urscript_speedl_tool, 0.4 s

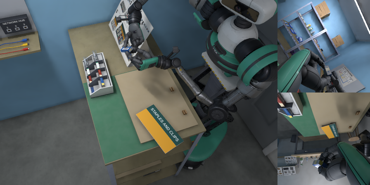R -36 763 784, -35 -14 -92, 44 85 -30, 9, tips 15 34 124, 24 58 125, 6 59 126, -10 42 56, -22 42 51. L -19 758 758, -82 -24 52, 53 4 85, 13, tips 16 -27 124, 15 -65 125, 7 -45 63, -10 -43 56, -22 -42 51. Base. Camera 1926, 2 82 57, 100 -3 0

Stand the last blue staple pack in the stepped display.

speedl(in_tool([0.000, 0.000, 0.000, 0.00, 0.00, 0.00]), a=5) # right
rq_move(255) # right
set_thumb([0.000, 0.000, 0.000]) # right
set_index([0.000, 0.000, 0.000]) # right
set_middle([0.000, 0.000, 0.000]) # right
set_ring([0.000, 0.000, 0.000]) # right
set_little([0.000, 0.000, 0.000]) # right
speedl(in_tool([0.000, 0.000, 0.000, 0.00, 0.00, 0.00]), a=5) # left
rq_move(255) # left
set_thumb([0.000, 0.000, 0.000]) # left
set_index([0.000, 0.000, 0.000]) # left
set_middle([0.000, 0.000, 0.000]) # left
set_ring([0.000, 0.000, 0.000]) # left
set_little([0.000, 0.000, 0.000]) # left
set_base([-0.001, 0.047, 0.000])
